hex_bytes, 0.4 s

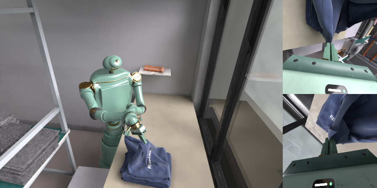R 27 813 846, 46 85 -23, -63 50 59, 3. L -100 893 1005, -12 77 -63, -14 -64 -75, 2. Base. Camera 1877, 0 47 88, 100 -1 0

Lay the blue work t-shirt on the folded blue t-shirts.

800800800800800800FFF7E08EA8CF800800800FFF800800800
